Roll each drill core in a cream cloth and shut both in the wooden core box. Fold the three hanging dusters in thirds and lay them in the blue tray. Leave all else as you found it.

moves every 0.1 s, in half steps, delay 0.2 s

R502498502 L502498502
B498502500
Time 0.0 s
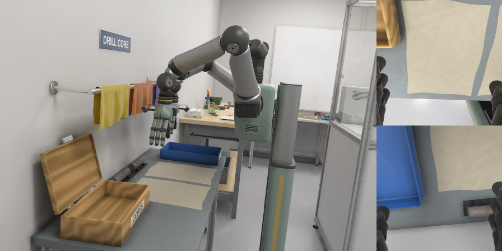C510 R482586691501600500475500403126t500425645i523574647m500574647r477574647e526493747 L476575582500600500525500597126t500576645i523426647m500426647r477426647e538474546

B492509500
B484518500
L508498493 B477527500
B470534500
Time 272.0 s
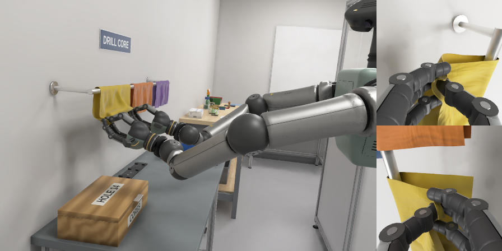C510 R448549564405471513471596504000t500494644i523495644m500508649r477496643e574534592 L434549513408471527528404492000t500505644i523504644m500489649r477501644e534536433

hold
hold
R502498498
hold
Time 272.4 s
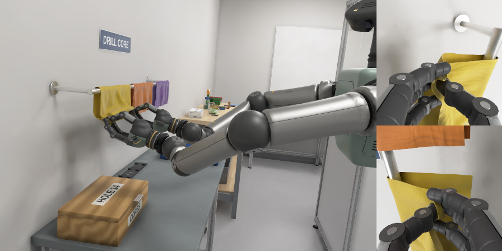C510 R449549564404475513475597503000t500494644i523495644m500508649r477496643e575533594 L435548512408474528525403493000t500505644i523504644m500489649r477501644e534534430

R502498498
hold
hold
hold
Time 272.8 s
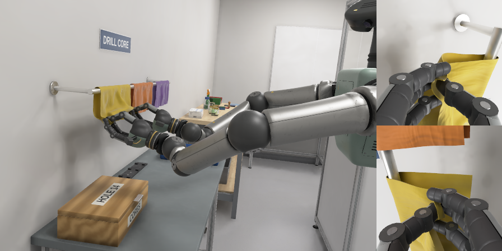C510 R448549564404475513475597503000t500494644i523495644m500508649r477496643e575533594 L435548512408474528525403493000t500505644i523504644m500489649r477501644e534534430

hold
R504498498 Li500497500
hold
Li500497500
Li500497500
Li500497500
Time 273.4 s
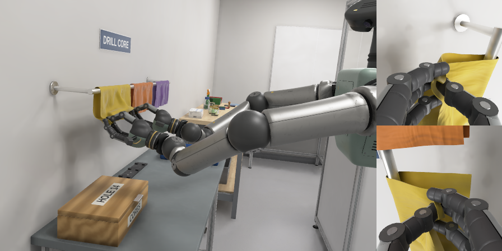C510 R449549564404475513475597503000t500494644i523495644m500508649r477496643e575533594 L435548512408474528525404493000t500505644i523502644m500489649r477501644e534534430

Li500497500
Li500497500
Li500497500
Li500497500
Li500496500
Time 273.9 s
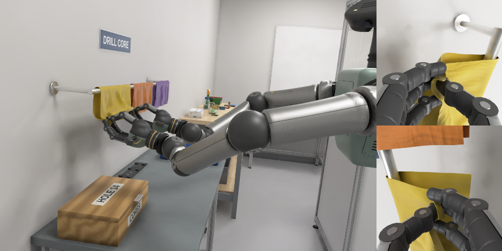C510 R449549564404475513475597503000t500494644i523495644m500508649r477496643e575533594 L435548512408474528525404493000t500505644i523499644m500489649r477501644e534534430

Li500496500
Li500495500
Li500495501
Li500494501
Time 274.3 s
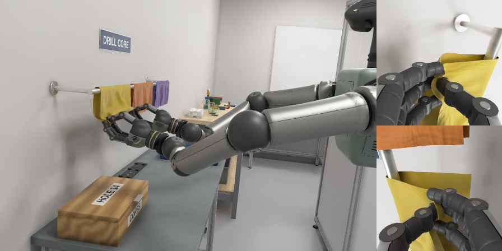C510 R449549564404475513475597503000t500494644i523495644m500508649r477496643e575533594 L435548512408474528525403493000t500505644i523495643m500489649r477501644e534534430

Li500494501
Li500494501
Li500494501
Li500494501
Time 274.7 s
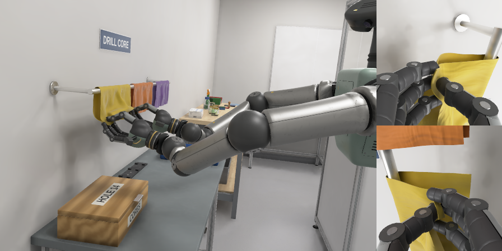C510 R449549564404475513475597503000t500494644i523495644m500508649r477496643e575533594 L435548512408474528525404493000t500505644i523489644m500489649r477501644e534534430

Lt500508501i500505502m500501497r500487503
Lt500513501i500503501m500498496r500480503
Lt500517501i500501501m500494496r500478502
Lr500490500
